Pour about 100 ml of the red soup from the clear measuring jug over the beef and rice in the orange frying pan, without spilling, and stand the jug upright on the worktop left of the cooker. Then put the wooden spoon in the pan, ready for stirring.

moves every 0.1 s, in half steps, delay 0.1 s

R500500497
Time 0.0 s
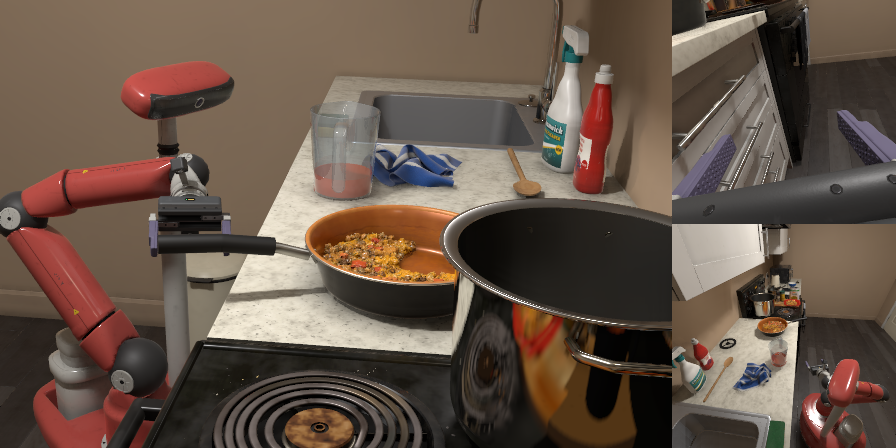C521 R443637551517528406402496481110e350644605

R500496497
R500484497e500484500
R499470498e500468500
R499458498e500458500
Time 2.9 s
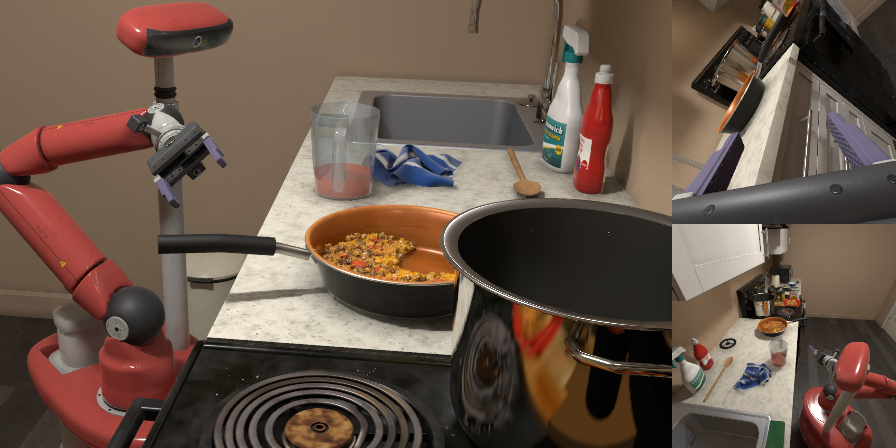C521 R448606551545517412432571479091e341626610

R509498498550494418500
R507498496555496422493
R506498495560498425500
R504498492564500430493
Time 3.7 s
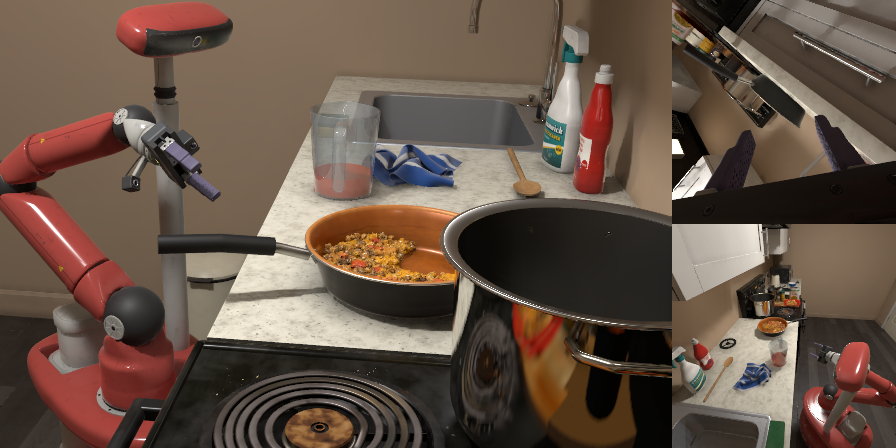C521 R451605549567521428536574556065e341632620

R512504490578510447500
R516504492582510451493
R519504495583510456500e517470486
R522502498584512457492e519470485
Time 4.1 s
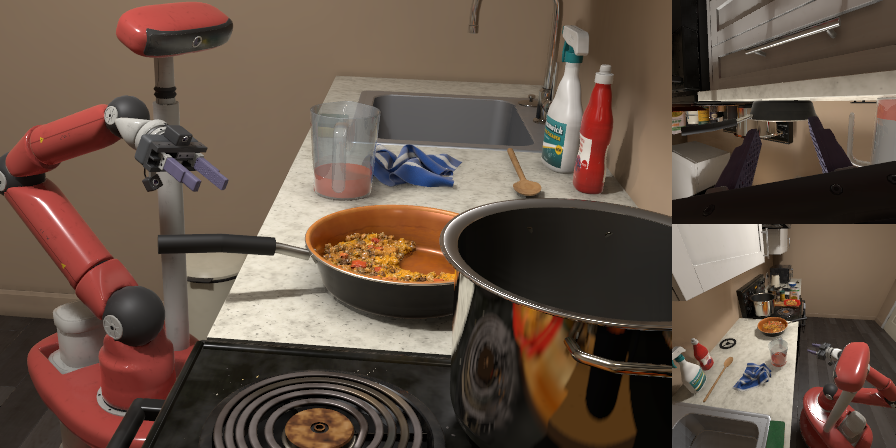C521 R454606548573533440560512579051e345628621

R525498505586512461500
R528494509586510463495
R530490512587510465500
R533488515589510466500
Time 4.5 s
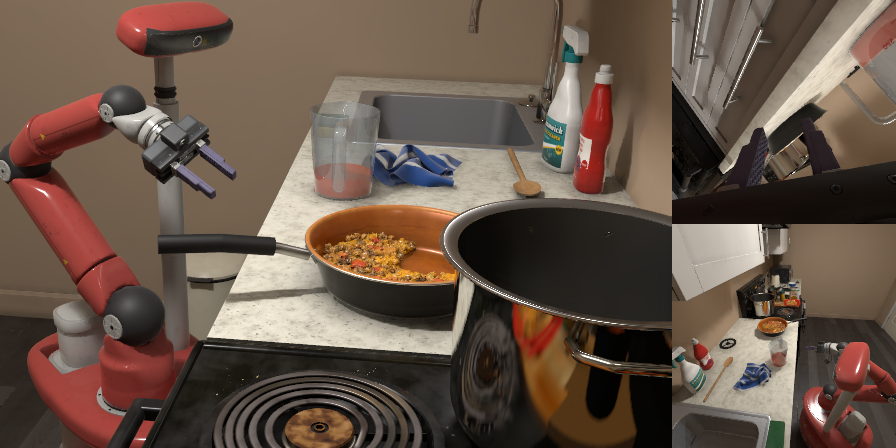C521 R459605549580543458560446559038e350621618

R534482516588510469500
R534478516590510471500
R534476516591512472500
R531474516591514475500
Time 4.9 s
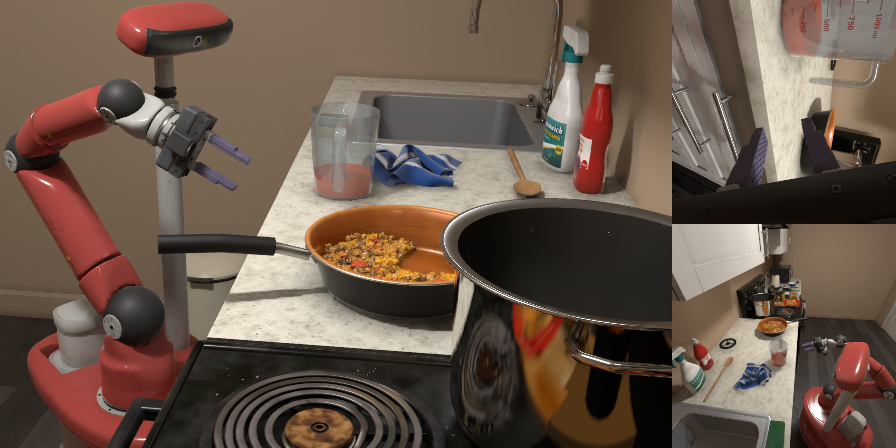C521 R466602553588544481545411503038e356614615

R529474513592516477500
R526478510590518478500e517488499
R521484504590520478500
R516488500589524479500
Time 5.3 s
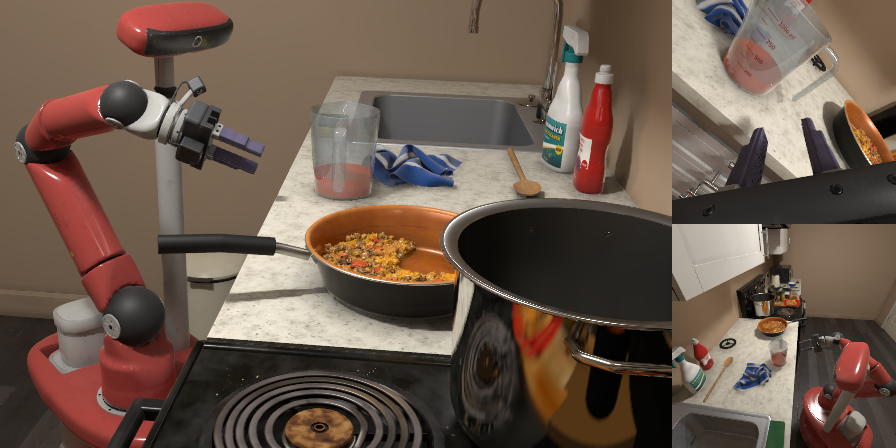C521 R473596556594534497526425439038e361610614

R510494497581524483500
R506500495573524485500
R502502493560520488500
R499506493544516490500
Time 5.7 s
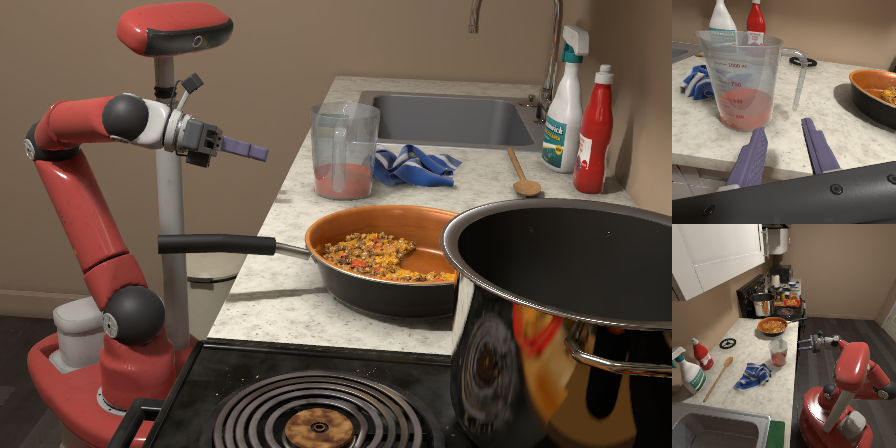C521 R475595556597522498504474403038e365611619

R499506493531512493500
R498504494519508495500
R499502496509504498500
hold
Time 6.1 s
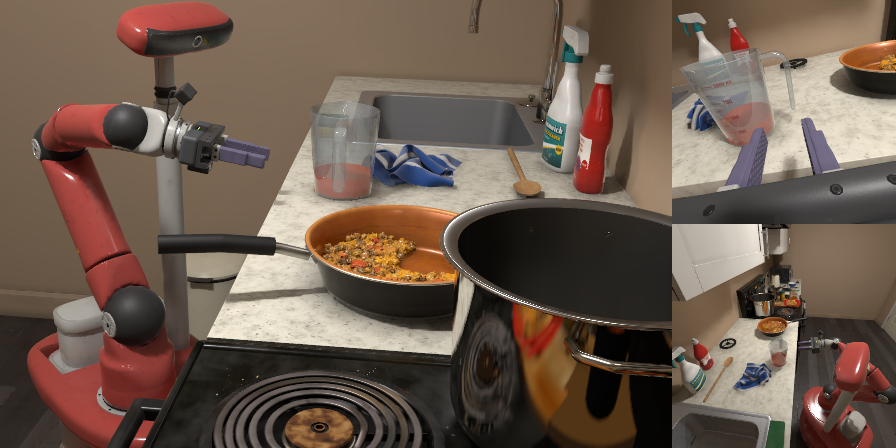C521 R475596556598518493493499400038e366612624

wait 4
R499500496
hold
hold
hold
R509500495
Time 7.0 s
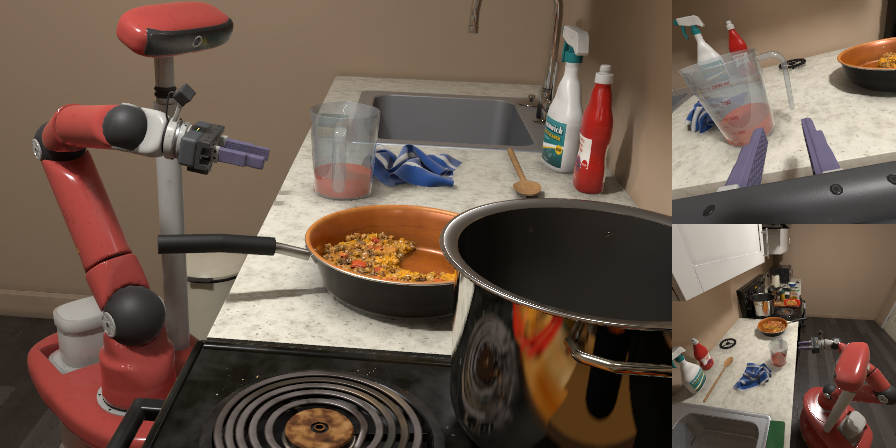C521 R475596555598518493493500400038e366612624

R522500492
R538502487
R553502485500500500497
R569502483
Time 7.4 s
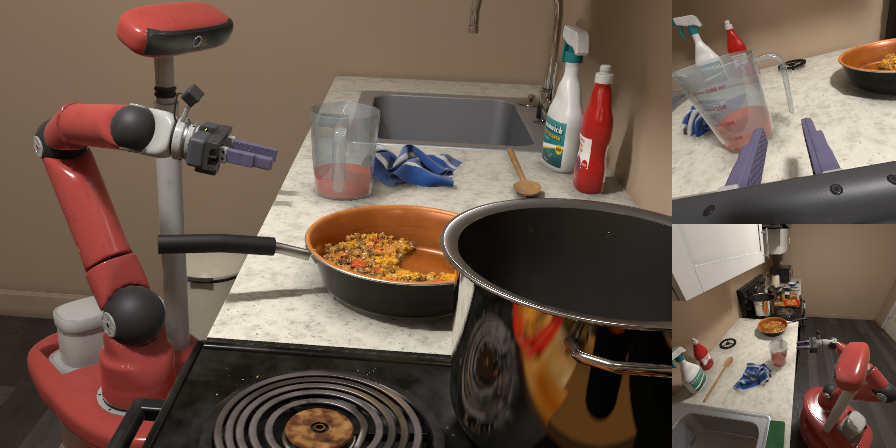C521 R480596554598518493493500400038e368610621

R580502481502502499500
R581504483
R575504485
R562502488
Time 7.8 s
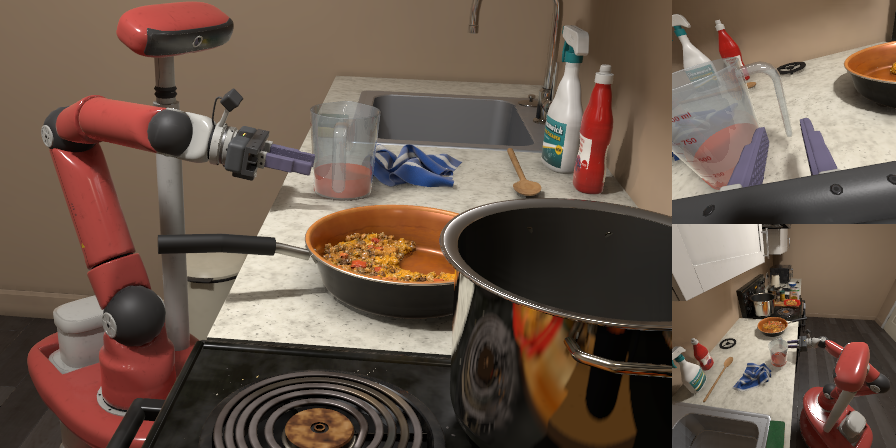C521 R496597551598518492492501400035e376602613

R549502491
R535502495
R520500496
R509500498
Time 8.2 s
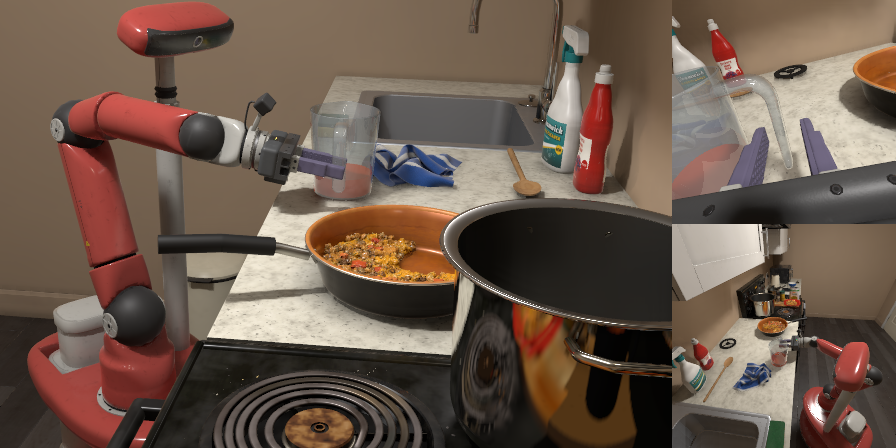C521 R508597549598518492492501400035e382598607

hold
hold
R499498498500500500465
hold
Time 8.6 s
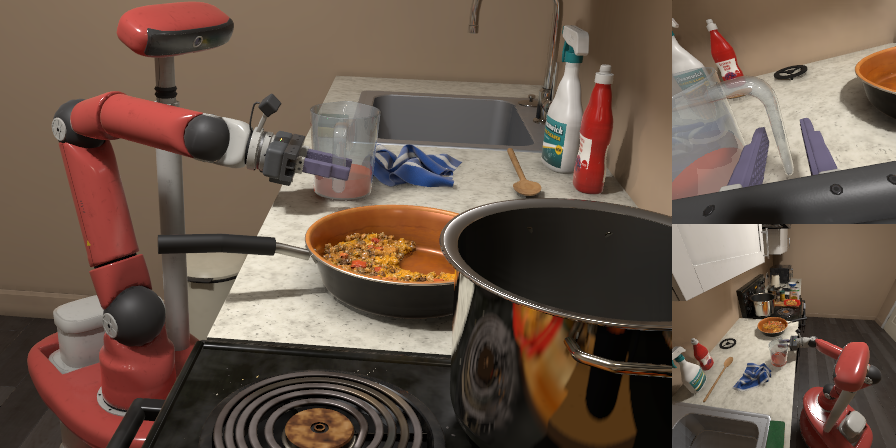C521 R509598549598518492492501400035e383598606

hold
hold
hold
hold
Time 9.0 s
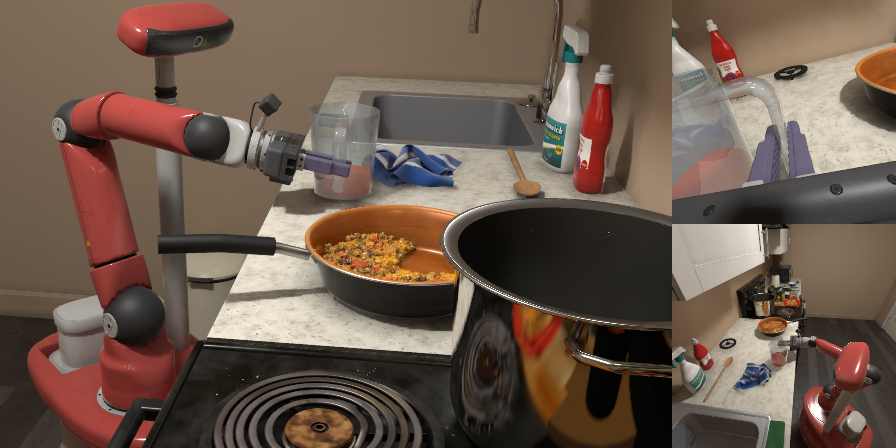C521 R509597549598518493492501400010e383598606

R499500498497500500500
hold
hold
R497488497500500500500
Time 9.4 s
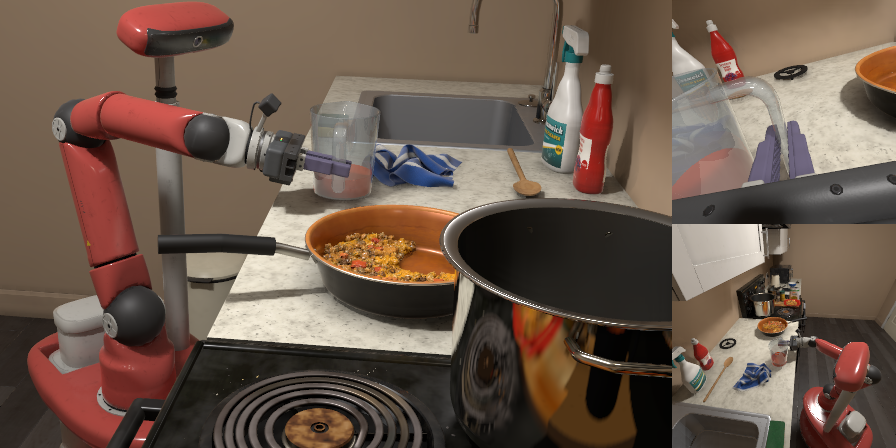C521 R509597549598518493492502400010e383598606

R498474494503500500500
R495452484504502499500
R492434471509504498500
R488418453507506496500
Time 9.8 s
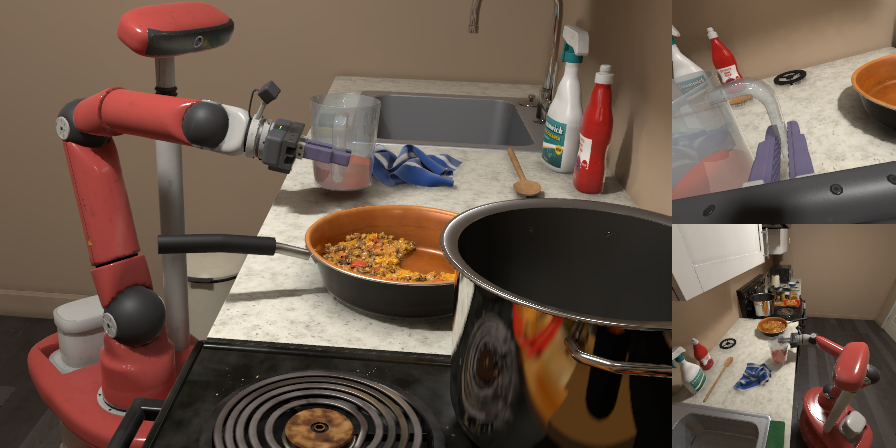C521 R509590547598518492491502400009e385597606

R486414439503508497500
R482418427498512501500
R481428417496514501500
R481444407491516502500
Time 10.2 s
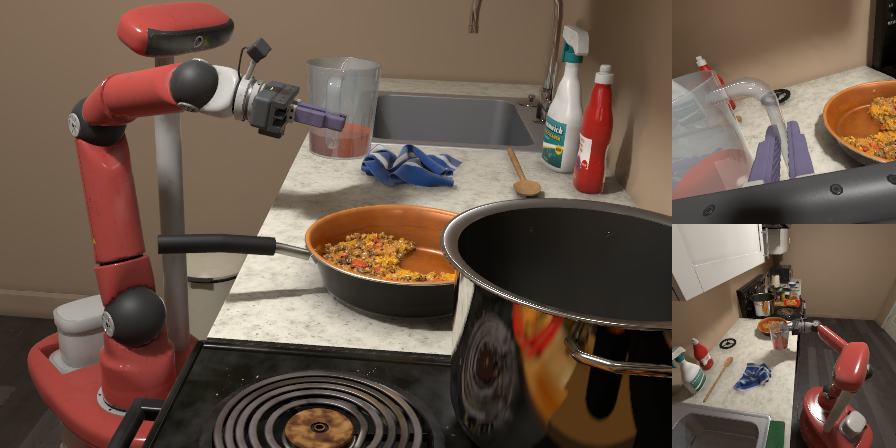C521 R506573533597519485484502401009e392594602

R479456398485518504500
R477464395484518505500
R475468394484518505500
R477470392484520505500
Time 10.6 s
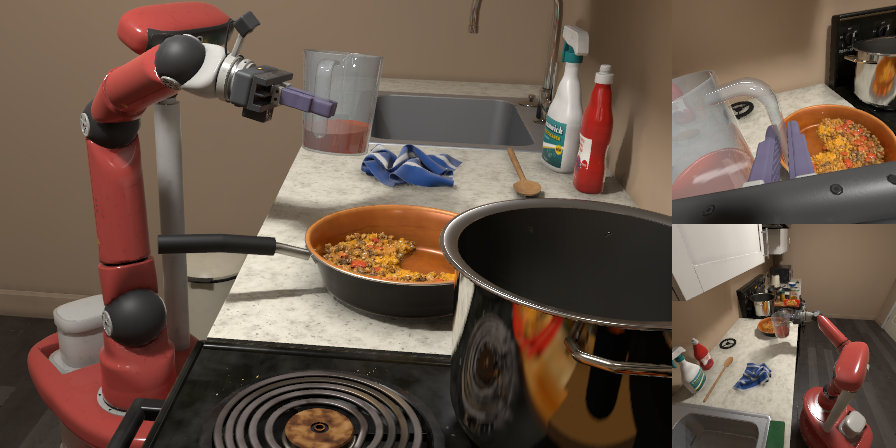C521 R502564511593521471472489405009e401592593

R476470391482520507500
R475470394482520507500
R475470394483520504500
R475470394483520504500
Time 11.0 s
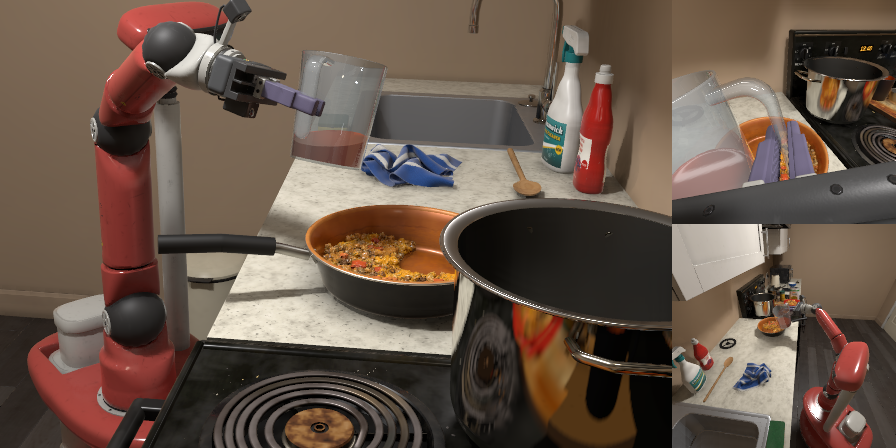C521 R497558487586521454460473412009e409591581

R475472394482518507500
R478482394479518509500
R479494396475520510500
R486510403475520513500
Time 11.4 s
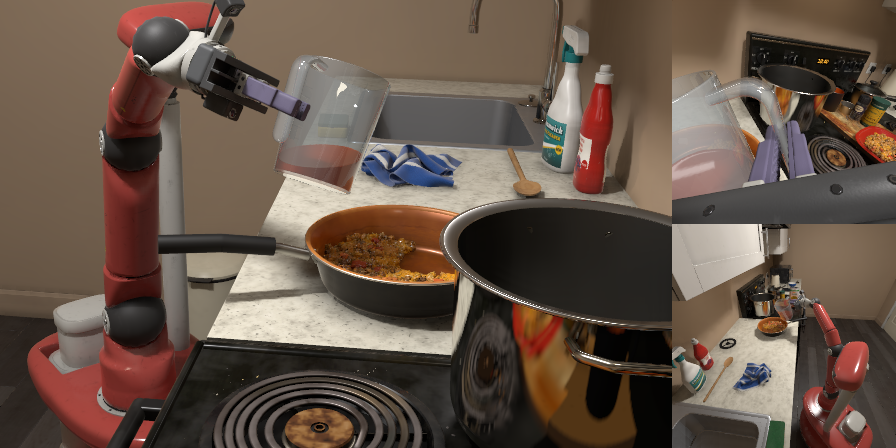C521 R493554463577518439451457425009e417593566

R490524415476518515500
R494532433480514514500
R496534451483510511500
R499524473488506507500
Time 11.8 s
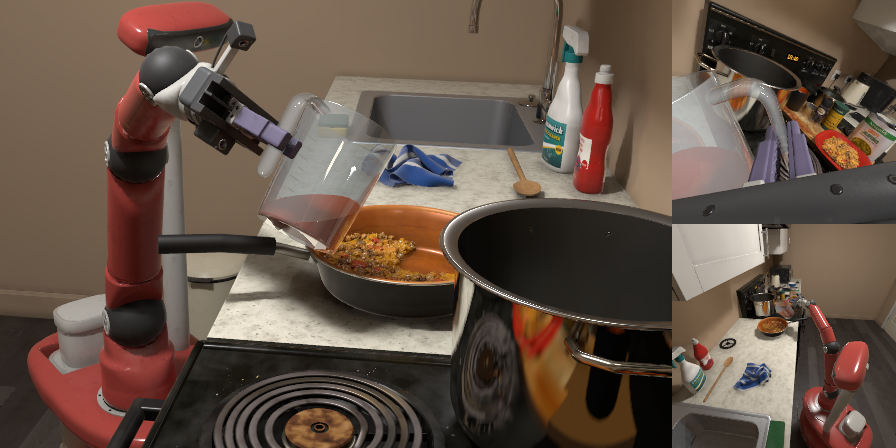C521 R491560446567515427449438440009e421595558

R499516486494504505500
R499506496
hold
R498498501
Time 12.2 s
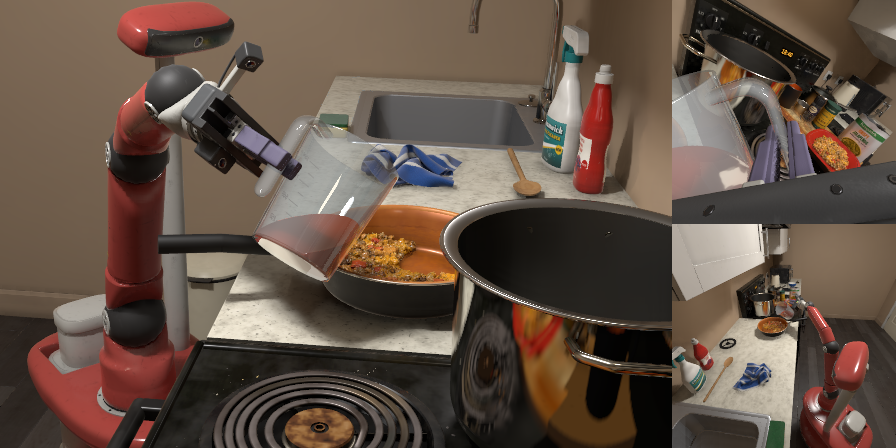C521 R491564442564514425450434445009e421595557

hold
hold
hold
R495496504
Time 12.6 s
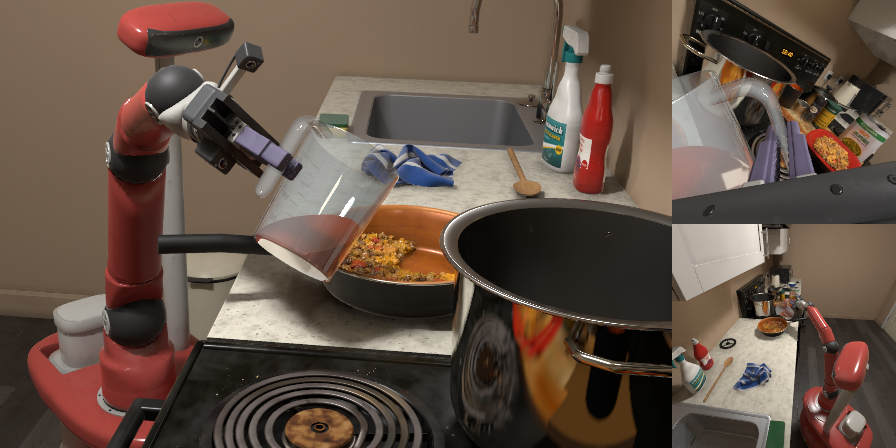C521 R492564442565514425450434445009e421595557

hold
R495496504
R497496503
hold
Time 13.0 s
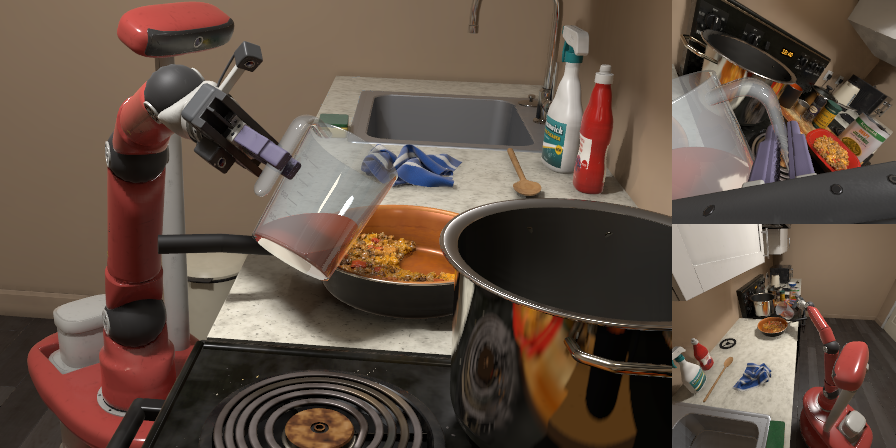C521 R491564443565514425450434445009e421595558

hold
R498498501499500498500
R500496503496500501500
R501494507492500506500
